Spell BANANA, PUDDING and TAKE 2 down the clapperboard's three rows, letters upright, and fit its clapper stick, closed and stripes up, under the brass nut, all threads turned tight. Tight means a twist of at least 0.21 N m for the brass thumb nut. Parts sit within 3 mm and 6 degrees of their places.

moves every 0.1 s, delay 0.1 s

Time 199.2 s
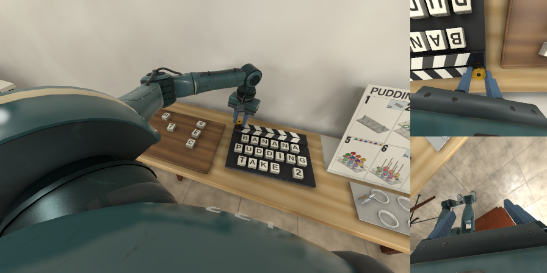C548 R606571227500600501571500430110e615539156 L541621379501600501421501562029e471562348 E545547

L498501498499528501500
L498501498499514501500
hold
hold
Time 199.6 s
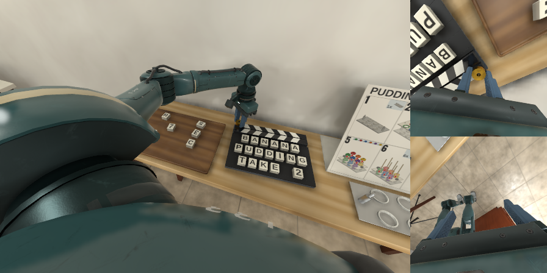C548 R606571227500600501571500430110e615539156 L541621379502600501454500589029e470560349 E545547

L500500500500500500500
hold
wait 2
L499500500500499500510
L500500500500500500508
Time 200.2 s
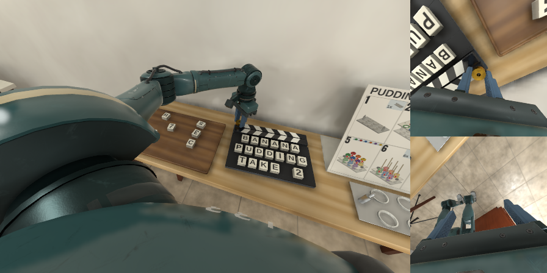C548 R606571227500600501571500430110e615539156 L541621379502600501455500589029e471560349 E545547

L500500500500500500500
hold
hold
L499500500499492501500
L498501499499481501500
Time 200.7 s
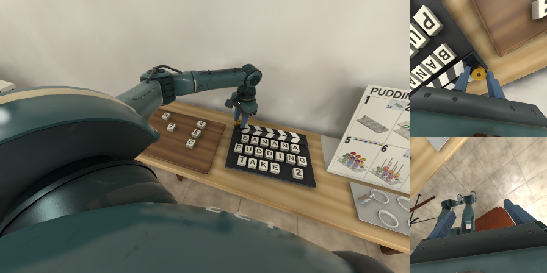C548 R606571227500600501571500430110e615539156 L541621379502600501455500589037e471560349 E545547

L499501499500468501500
L499501499501456500500
L500500500501449500500
L500500500501447500500
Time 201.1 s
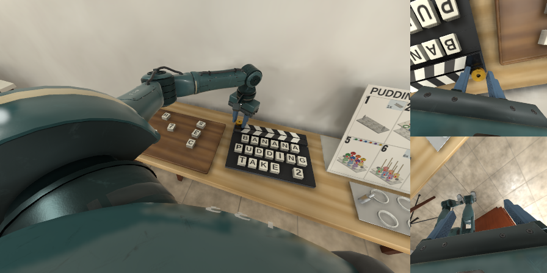C548 R606571227500600501571500430110e615539156 L541622378500600500421500561037e471562348 E545547

L501500500501448500500e500501499
L500500500501448500500
L500500500501448500500
L500500499501448500500
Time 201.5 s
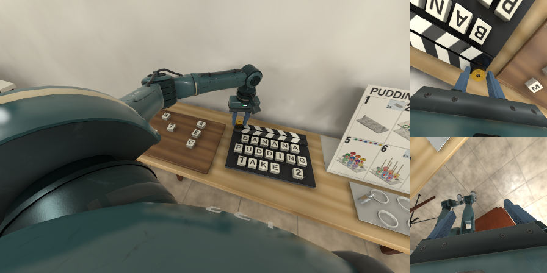C548 R606571228500600501571500430110e615539156 L541622379500600500401500487037e471563348 E545547

L500500500501447500500
L501500500501447499500
L500500500501447500500
L500499500501448500500e501501500
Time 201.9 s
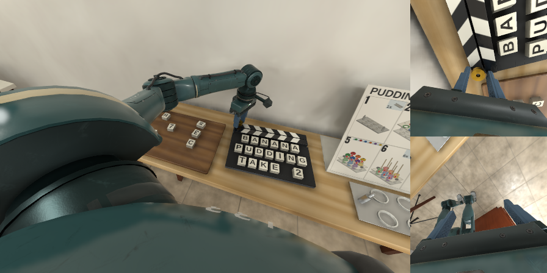C548 R606571228500600501571500430110e615539156 L541622378500600500439500421037e472565347 E545547

L500500500501447500500
L500500501501447500500
L500500500501447500500
L500500500501448500500
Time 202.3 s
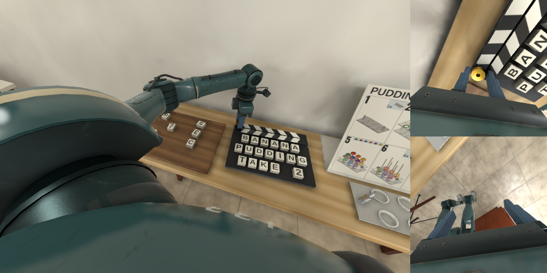C548 R606571227500600501571500430110e615539156 L541621379500600500512500401037e472566347 E545547

L500500500501448499500
L500500500501447499500
L500500499501448500500e501504498
L501500500501447500500
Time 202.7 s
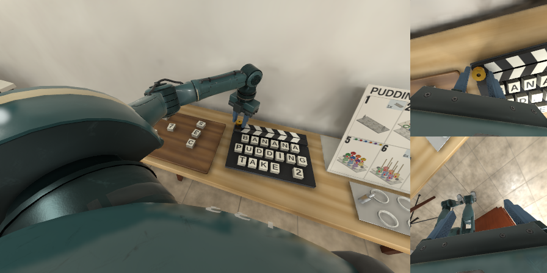C548 R606571228500600501571500430110e615539156 L540621378500600500578500437037e472569346 E545547

L501500500501448500500
L500500500501447500500
L500500500501448499500e500504498
L500500500501448499500
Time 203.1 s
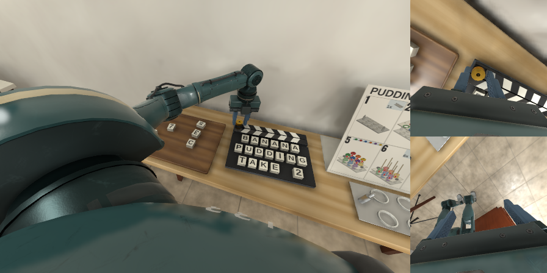C548 R606571228500600501571500430110e615539156 L541622378499600499599501511037e474572345 E545547

L500500500501447499500
L501500500501448500500
L500500500501453500500
L500500500501463500500
